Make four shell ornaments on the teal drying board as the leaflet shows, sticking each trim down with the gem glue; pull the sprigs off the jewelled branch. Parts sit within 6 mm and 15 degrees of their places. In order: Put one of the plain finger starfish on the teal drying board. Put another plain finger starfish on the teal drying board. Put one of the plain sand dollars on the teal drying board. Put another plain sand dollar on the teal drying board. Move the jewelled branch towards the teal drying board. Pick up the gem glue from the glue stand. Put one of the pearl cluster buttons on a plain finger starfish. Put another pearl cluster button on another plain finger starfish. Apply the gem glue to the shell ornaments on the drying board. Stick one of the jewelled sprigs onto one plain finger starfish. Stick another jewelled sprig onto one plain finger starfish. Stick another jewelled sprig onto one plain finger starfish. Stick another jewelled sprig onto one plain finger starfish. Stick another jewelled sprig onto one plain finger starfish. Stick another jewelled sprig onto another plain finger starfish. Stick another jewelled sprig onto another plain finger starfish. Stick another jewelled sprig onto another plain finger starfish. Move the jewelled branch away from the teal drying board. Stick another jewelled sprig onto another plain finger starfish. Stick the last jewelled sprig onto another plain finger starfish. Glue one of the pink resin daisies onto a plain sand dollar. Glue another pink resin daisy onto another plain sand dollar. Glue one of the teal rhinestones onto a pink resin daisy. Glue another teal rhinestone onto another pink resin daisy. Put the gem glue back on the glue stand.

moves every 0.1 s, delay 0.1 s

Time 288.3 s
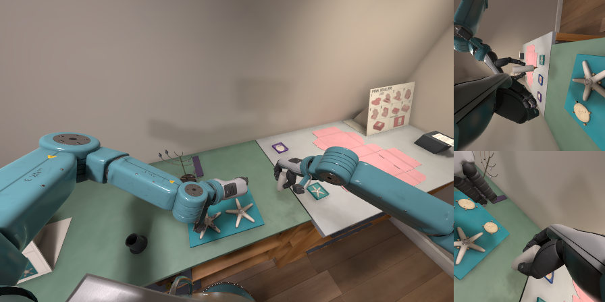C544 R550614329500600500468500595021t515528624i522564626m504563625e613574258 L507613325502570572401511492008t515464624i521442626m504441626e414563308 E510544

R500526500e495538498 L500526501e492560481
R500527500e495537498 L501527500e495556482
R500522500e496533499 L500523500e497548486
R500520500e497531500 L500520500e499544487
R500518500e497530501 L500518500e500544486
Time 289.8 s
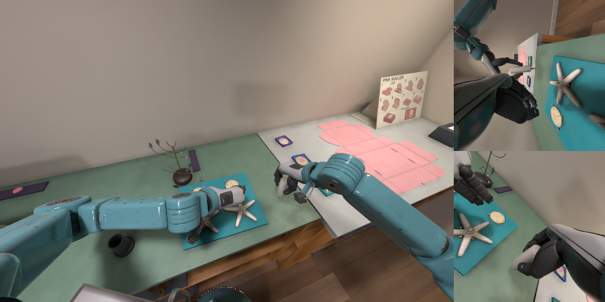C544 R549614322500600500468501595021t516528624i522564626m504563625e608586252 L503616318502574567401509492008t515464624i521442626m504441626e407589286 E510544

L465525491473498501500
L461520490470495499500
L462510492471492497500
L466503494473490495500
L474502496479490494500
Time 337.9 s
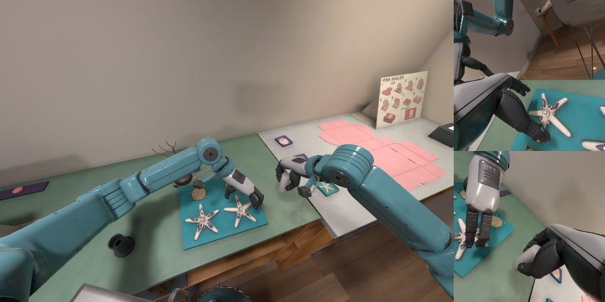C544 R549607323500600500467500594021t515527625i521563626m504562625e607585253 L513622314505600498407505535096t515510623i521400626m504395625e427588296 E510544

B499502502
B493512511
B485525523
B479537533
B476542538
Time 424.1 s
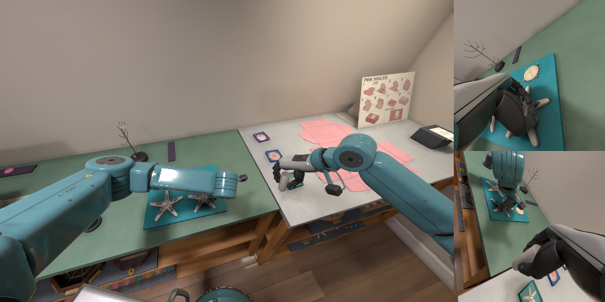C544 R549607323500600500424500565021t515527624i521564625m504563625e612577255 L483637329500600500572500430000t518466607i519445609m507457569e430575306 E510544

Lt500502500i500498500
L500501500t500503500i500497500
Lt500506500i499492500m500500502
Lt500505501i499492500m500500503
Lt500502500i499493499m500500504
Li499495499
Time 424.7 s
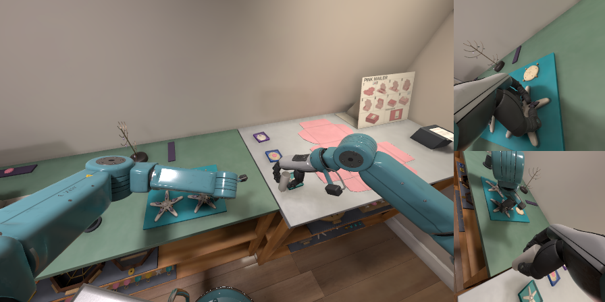C544 R549607323500600500424500565021t515527624i521564625m504563625e612577255 L483637329500600500572500430009t518472607i519438608m507457571e431575306 E510544

Li499497499m499500502
Li499498500
hold
Lt499500500i499499501
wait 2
L499492500e499493503
L498483502499501500500e497484508
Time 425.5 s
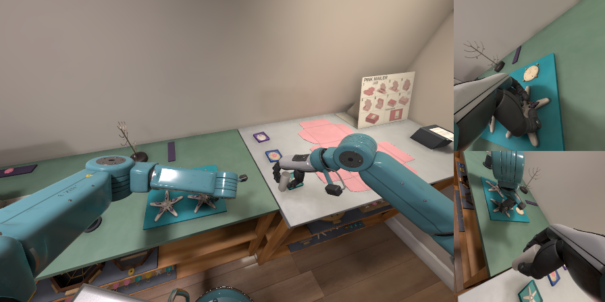C544 R549607323500600500424500565021t515527624i521564625m504563625e612577255 L483637329500600500572500430011t517472607i517434608m506457574e431575306 E510544

L494474508500505501500i500501500e493471512
L489469513500511502500t500503500i500498500e487461513
L482462521500517504500t499509500i499492500e476458509
L476458528499521505500e467461502
L474456531499523505500e462463496
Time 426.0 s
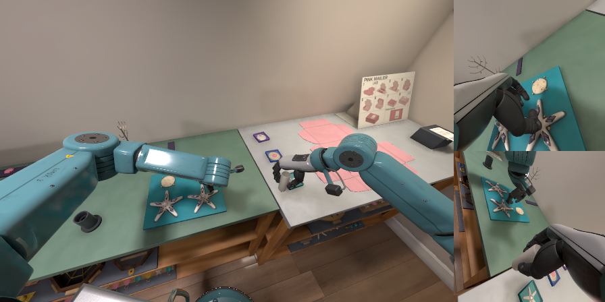C544 R549607323500600500424500565021t515527624i521564625m504563625e612577255 L477621336495600501557503418019t517477607i517429608m506457574e420555311 E510544

L473456532500523504500e463462492
L473456532500523505500e463466488
L473454532500524505500e464471484
L473453531500524505500e465475481
L473453530500524505500e469479480
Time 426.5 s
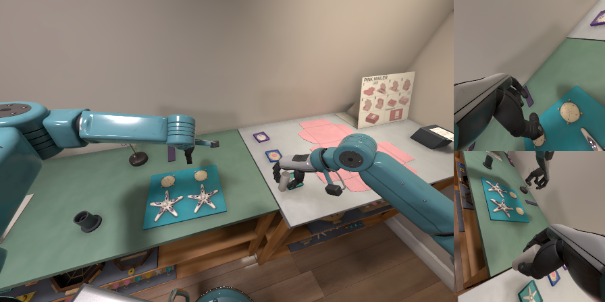C544 R549607323500600500424500565021t515527624i521564625m504563625e612577255 L464599352488599503520506402024t516480607i516426608m506457574e404541306 E510544

L473453529500524505500e475480481
L473453530500524505500
L472454530501524505500
L471455531501524505500
L471456531500524505500
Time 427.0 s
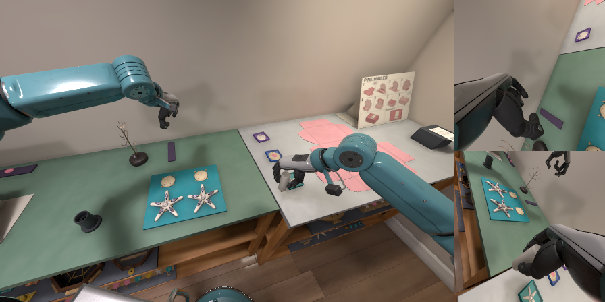C544 R549607323500600500424500565021t515527624i521564625m504563625e612577255 L449574368482598510475506403024t516480607i516426608m506457574e392531297 E510544

R500499500 L472457530500524506500
R500493500 L474460528501522505500
R500485500 L477464525501519504500
R500479500 L480470521501516504500
R500477500 L484476517501514504500
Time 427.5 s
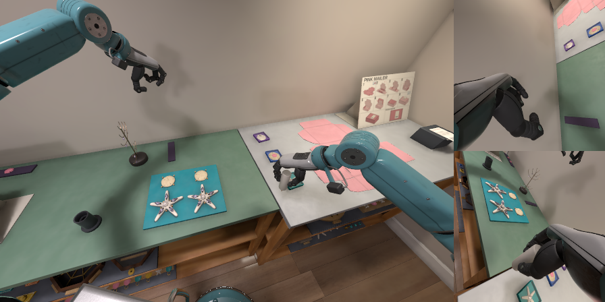C544 R549603323500600500424500565021t515527624i521564625m504563625e613575257 L434550386480596519436502423024t516480607i516426608m506457574e396524299 E510544

R500479499 L488482513501510503500
R500484499 L491487510500507502500
R500491500 L495493505
hold
hold
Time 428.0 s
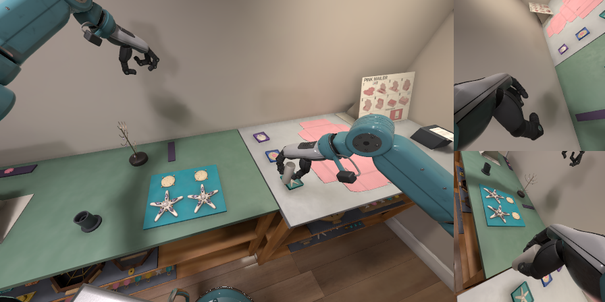C544 R549595323500600500424500565021t515527624i521564625m504563625e613572259 L429542391480595522426500433024t516480607i516426608m506457574e402521302 E510544

hold
B499501500
B498503499
L499500500 B496506498
B493510498
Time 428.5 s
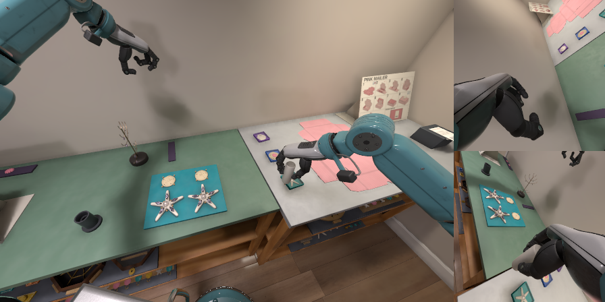C544 R549595323500600500424500565021t515527624i521563625m504563625e613572259 L429542391480595522426500433024t516480607i516426608m506457574e403521302 E510544

B490514497
B488518496
B486521495
B484523494
B482526493
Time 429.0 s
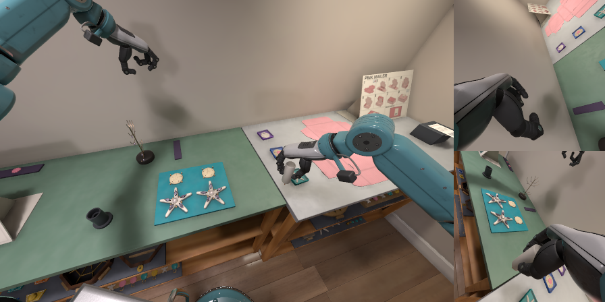C544 R549595323500600500424500565021t515527624i521564625m504563625e614572260 L429542391480595522426500433024t516480607i516426608m506457574e404521303 E510544

B480530492
B478533492
B476536491
B474538490
B473541490
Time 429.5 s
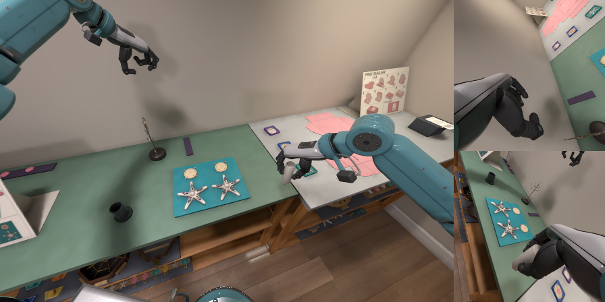C544 R549595323500600500424500565021t515527624i521564625m504563625e615572260 L429542391480595522426500433024t516480607i516426608m506457574e404521303 E510544

B471544490
B469546489
B467548488
B466550487
B465552487
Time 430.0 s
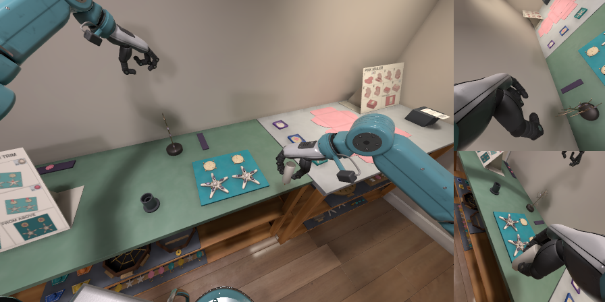C544 R549595323500600500424500565021t515527624i521564625m504563625e616572261 L429542391480595522426500433024t516480607i516426608m506457574e405521303 E510544

B464554487
B464555486
B463557486
B461558486
B460559485
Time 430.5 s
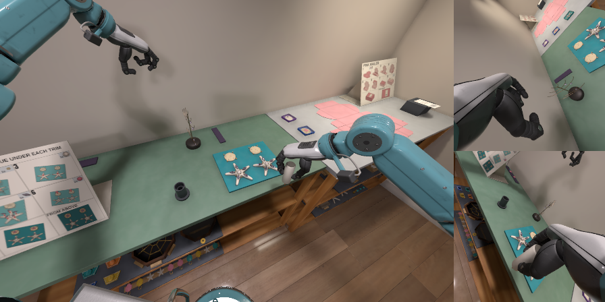C544 R549595323500600500424500565021t515527624i521564625m504563625e616572261 L429542391479595522426500433024t516480607i516426608m506457574e405521303 E510544

B460559485
B460560485
B460560485
B460561485
B460561485
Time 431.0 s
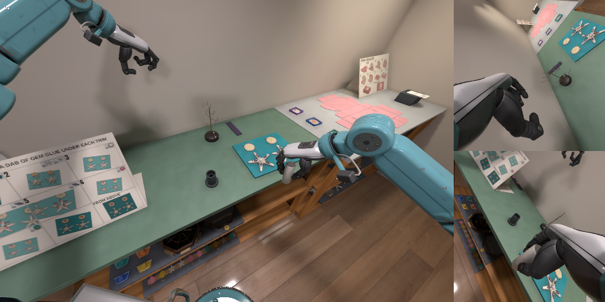C544 R549595323500600500424500565021t515527624i521564625m504563625e616572261 L429542391480595522426500433024t516480607i516426608m506457574e406521303 E510544

B460560485
B460560485
B460559486
B461558486
B462557486
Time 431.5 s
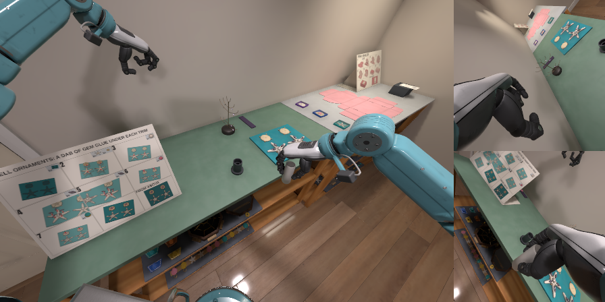C544 R549595323500600500424500565021t515527624i521564625m504563625e616572261 L429542391480595522426500433024t516480607i516426608m506457574e406521304 E510544

B462556486
B463555486
B465554487
B466552487
B467549488
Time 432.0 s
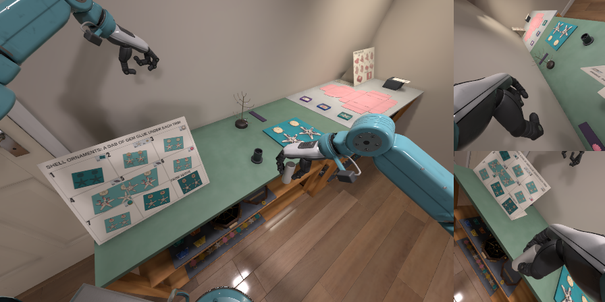C544 R549595323500600500424500565021t515527624i521564625m504563625e616572261 L429542391480595522426500433024t516480607i516426608m506457574e405522303 E510544

B468547488
B470545489
B471542489
B473540490
B475538491
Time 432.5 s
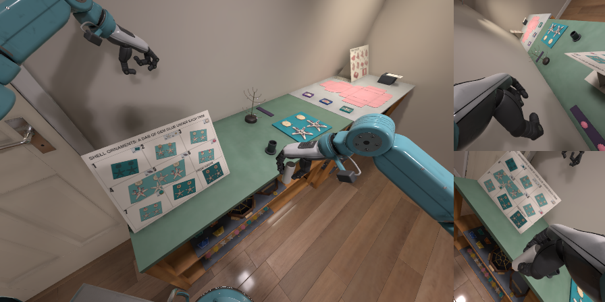C544 R549595323500600500424500565021t515527624i521564625m504563625e613572259 L429542391480595522426500433024t516480607i516426608m506457574e403521302 E510544

B477535492
B479531492
B481528492
B482525493
B484522495
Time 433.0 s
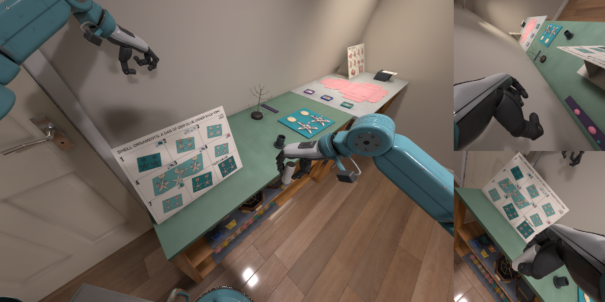C544 R549595323500600500424500565021t515527624i521564625m504563625e613572259 L429542391480595522426500433024t516480607i516426608m506457574e402521302 E510544

B487519496
B490516496
B492513497
B494509498
B496505499
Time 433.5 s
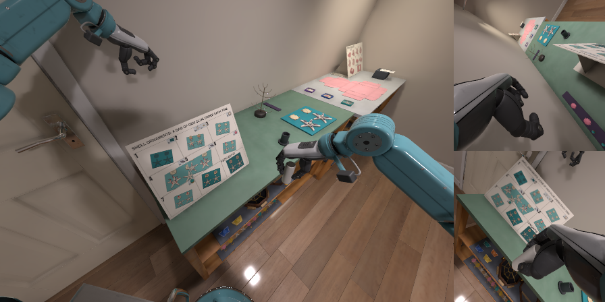C544 R549595323500600500424500565021t515527624i521564625m504563625e613572259 L429542391480595522426500433024t516480607i516426608m506457574e403521303 E510544

hold
hold
hold
hold
hold
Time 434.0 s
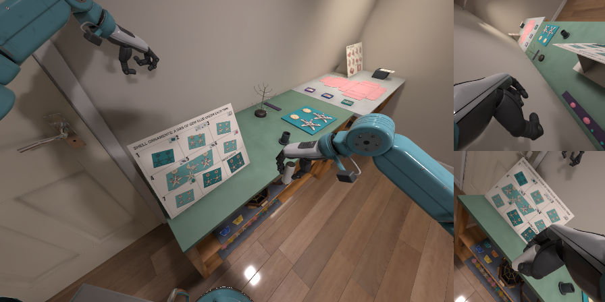C544 R549595323500600500424500565021t515527624i521564625m504563625e613572259 L429542391480595522426500433024t516480607i516426608m506457574e402521302 E510544

R500502500 L500502500
R500507500e500509501 L501508501e501515504
R500514501e500518503 L500515501e501527508
R500521501499500500500e500524504 L500522502499500500500e500534509
R500525501e501526503 L500525502e498536508
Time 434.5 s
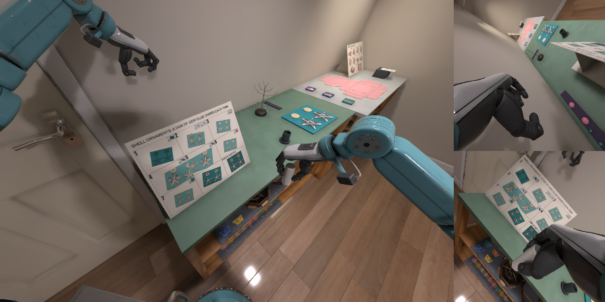C544 R548595321500600500424500565021t515527624i521564625m504563625e612572258 L429543390480595522426500433024t516480607i516426608m506457574e402524302 E510544

R500527500e501528502 L500528500e497537507
R500524500e502526502 L500525500e497533506
R500521500e502523503 L500522500e498529506
R500518500e502521504 L500519500e499527506
R500519500e502521504 L500519500e499526506
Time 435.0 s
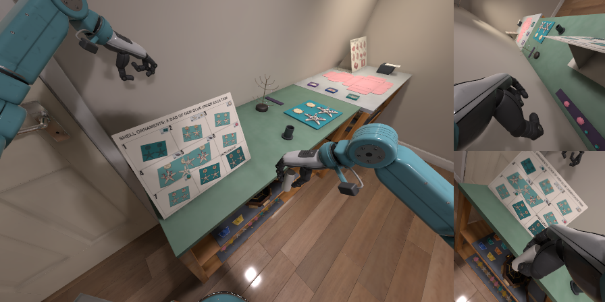C544 R547597316500600500424500565021t515527624i521564625m504563625e612576254 L428545385480595522426500433024t516480607i516426608m506457574e399533301 E510544

R500518500e503521504 L500519500e499525506
R500519500e503522505 L500519500e499525506
R500520500e503523505 L500519500e499527507
R500521500e503524504 L500521500e499530507
R500519500e503523505 L500519499e499528507
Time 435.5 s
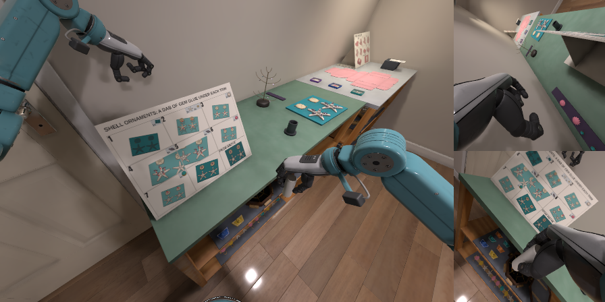C544 R546596311500600500424500565021t515527624i521564625m504563625e613575251 L427544380480595522426500433024t516480607i516426608m506457574e398534299 E510544

R500518500e503522505 L500518499e499528507
R500515500e503521506 L500515499e501527508
R500510499e503517506 L500510499e502522508
L500503498e503511506
R500499499501500500500 Le502504502
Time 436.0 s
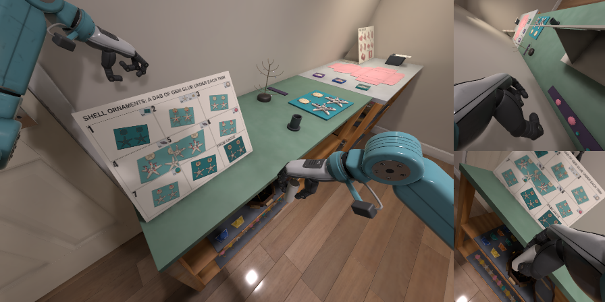C544 R545594306500600500424500565021t515527624i521564625m504563625e613576248 L425542374480595522426500433024t516480607i516426608m506457574e397538297 E510544

L500499499
L500501500500500500500
hold
B501501500
L500501500 B506506498
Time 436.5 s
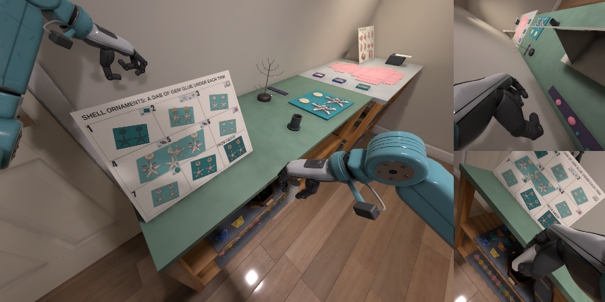C544 R546593306500600501424500565021t515527624i521563625m504563625e613576249 L425541374480595522426500433024t516480607i516426608m506457574e397539298 E510544

B513515494
R499501502 B517520493
B513515495
hold
hold
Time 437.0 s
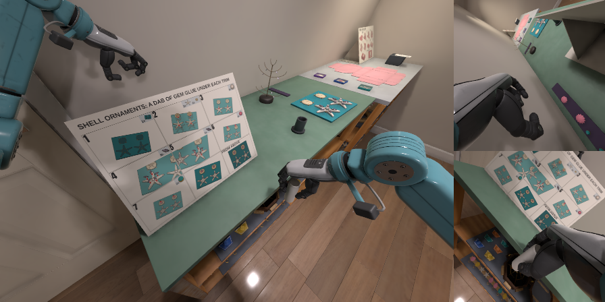C544 R546593306500600500424500565021t515527624i521564625m504563625e614576248 L426542374480596522426500433024t516480607i516426608m506457574e398539297 E510544

hold
hold
hold
hold
L502507502
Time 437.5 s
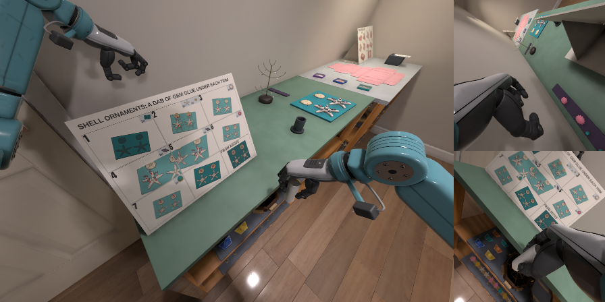C544 R545593306500600501424500565021t515527624i521563625m504563625e613576249 L426541374480595522426500433024t516480607i516426608m506457574e397539298 E510544

L503517506
L505527510
L507535513
L509544516
L510552519
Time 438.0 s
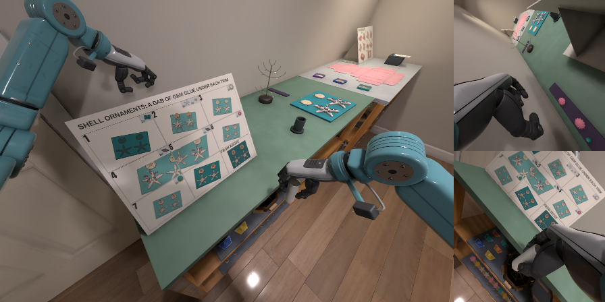C544 R545593306500600501424500565021t515527624i521563625m504563625e613576249 L429557380480595522426500433024t516480607i516426608m506457574e398547298 E510544

L511555520501500500500
L511555520
L510551517
L509545515
L507538512
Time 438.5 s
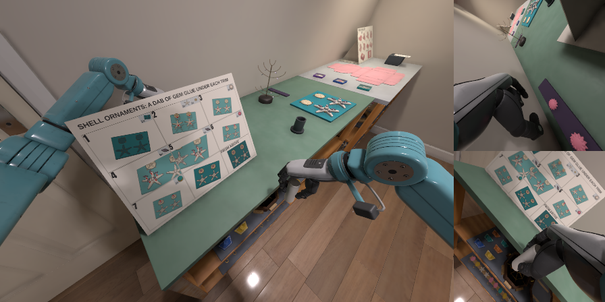C544 R545593306500600501424500565021t515527624i521564625m504563625e613576249 L434583389480595522426500433024t516480607i516426608m506457574e403556299 E510544

L504532508501500501500
L502524504
L501516501
L500509500
L500505500
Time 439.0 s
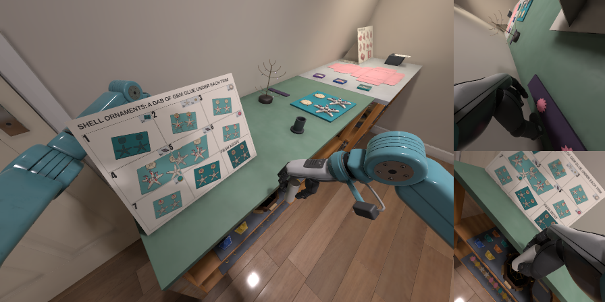C544 R545593306500600501424500565021t515527624i521564625m504563625e613576249 L436596392479595523426500433024t516480607i516426608m506457574e406563299 E510544

hold
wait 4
L500501500
L501503501
L501505501
L501506501
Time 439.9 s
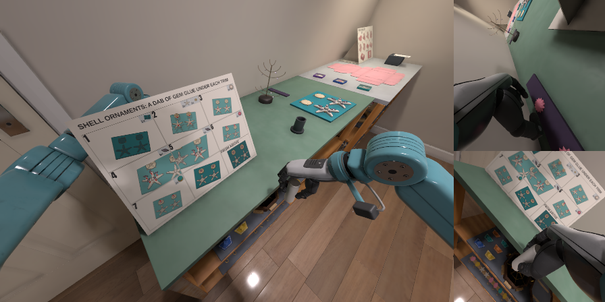C544 R545593306500600501424500565021t515527624i521563625m504563625e613576249 L436597392479595523426500433024t516480607i516426608m506457574e407563299 E510544

L500506500
L500505500
L500505501
L500505501
L500506500
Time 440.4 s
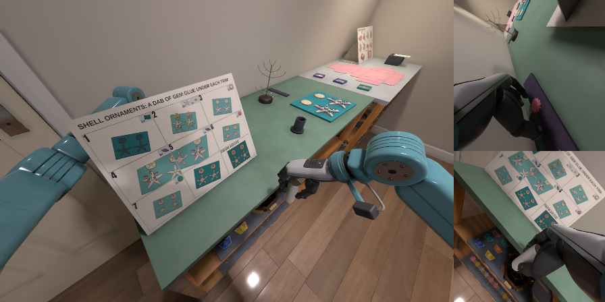C544 R545593306500600501424500565021t515527624i521563625m504563625e613576249 L436601392479595523426500433024t516480607i516426608m506457574e407564299 E510544

L500505500
L500505500
L501506500
L501506500
L500505500
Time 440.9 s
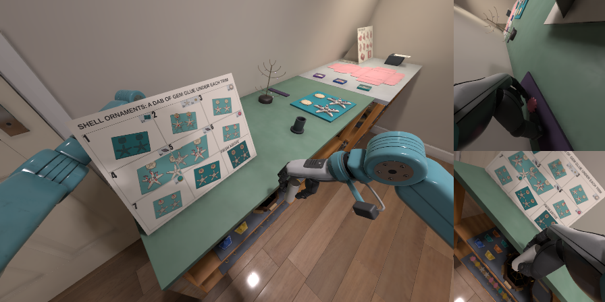C544 R545593306500600501424500565021t515527624i521564625m504563625e613576249 L436603392479595523426500433024t516480607i516426608m506457574e408565299 E510544

L500506500
L500500500
hold
hold
hold
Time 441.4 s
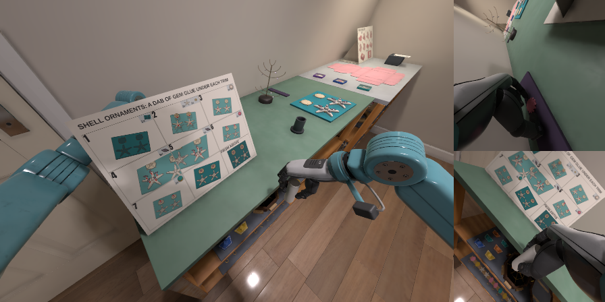C544 R545593306500600501424500565021t515527624i521564625m504563625e613576249 L436604392479595523426500433024t516481607i516426608m506457574e408566299 E510544

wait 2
Lt501496500i501505500
hold
Li501505500
Lt500497500i500505500
Li500505500
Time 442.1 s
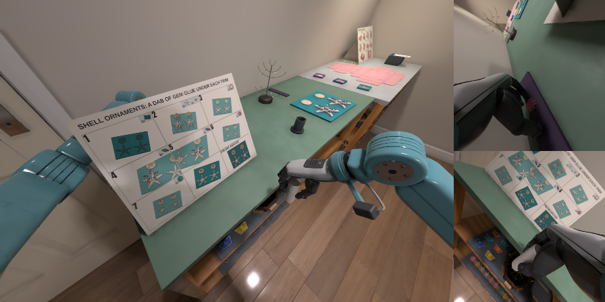C544 R545593306500600501424500565021t515527624i521563625m504563625e613576249 L436604392479595523426500433017t517476607i517431607m506457574e408566299 E510544

Lt500497499i500505500
Lt501497499i501505500
Lt500501500i500501500
Lt500499499i500502499m500500499
Lt500498499m501500497
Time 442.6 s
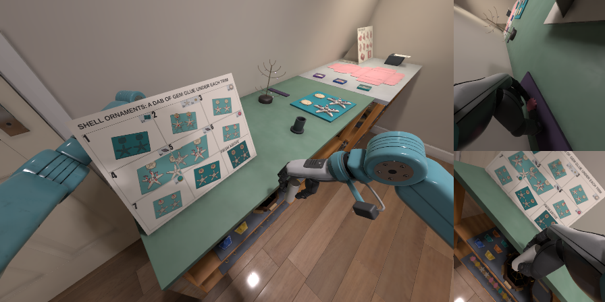C544 R545593306500600501424500565021t515527624i521563625m504563625e613576249 L436603392479595523426500433015t517475607i518435608m506457574e408566299 E510544

Lt500496499i501504499
L500501500m500500497
L500502500m500500497
Lm500500497
Lm500500497
hold
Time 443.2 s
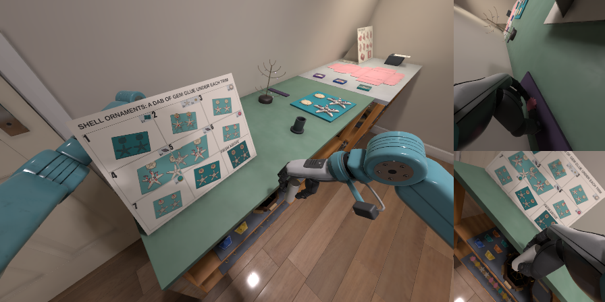C544 R545593306500600501424500565021t515527624i521563625m504563625e613576249 L436604392479595523426500433013t517474607i518435608m506457567e408566299 E510544

Lm500500497
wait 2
L500497500m500499499
L500494500
L500490500
L499487499t499499499i500504498m500499501
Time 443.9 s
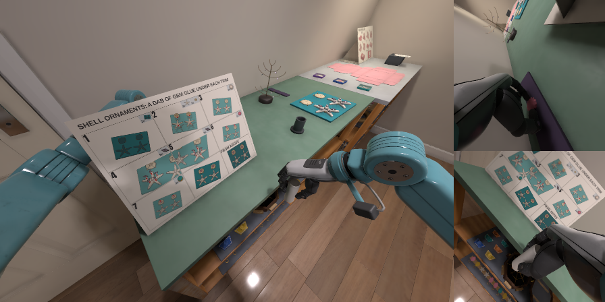C544 R545593306500600501424500565021t515527624i521564625m504563625e613576249 L436602392479595523426500433013t517473607i518434608m506456564e408565299 E510544

L495481495t499500499i500503498m500500502
L491474489m500500502
L485466481t500499499m500501502
L479461474
L474458468
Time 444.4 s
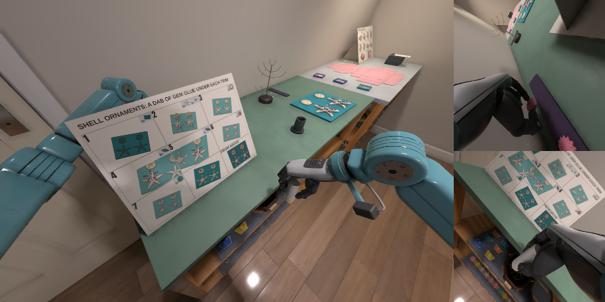C544 R545593306500600501424500565021t515527624i521564625m504563625e613576249 L432590388479595523426500433014t517474607i517435607m506456566e401562297 E510544

L472456465
L472455463i501504499
L473454463t500498499
L476451465m500499499
L481449467m500499498
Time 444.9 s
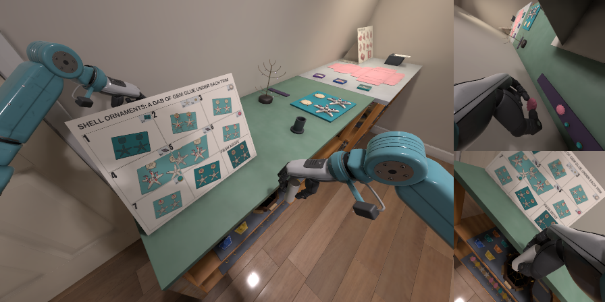C544 R545593306500600501424500565021t515527624i521564625m504563625e613576249 L418566369479595524426500433014t517474607i518435608m506457567e385554286 E510544

L490446471
L501445477
L517450490m500500499e515476520
L530459502
L532470508
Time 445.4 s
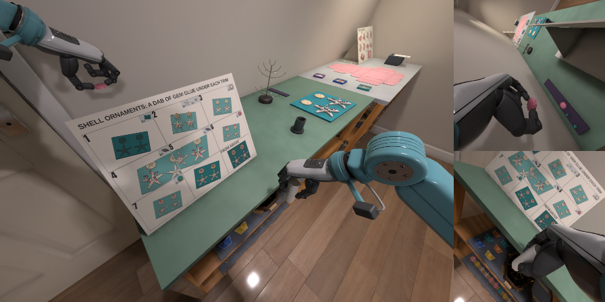C544 R545593306500600501424500565021t515527624i521564625m504563625e613576249 L416538356479595524426500433014t518474607i518434608m506456565e384542287 E510544

L529479509t499500499i500503499m500500501
L523486508m500500502
L517491507
L509496504m500501502
hold
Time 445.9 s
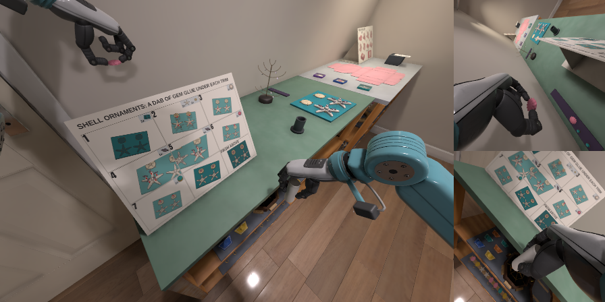C544 R545593306500600501424500565021t515527624i521563625m504563625e613576249 L430527360479595523426500433014t517474606i517435608m506456566e396534297 E510544

hold
R500499500 L500499500
R500496500e500495499 L500495499e501497499
R500489499e499489497 L499489498e503491499
R500482499501500500500e498482495 L499482498e505485497
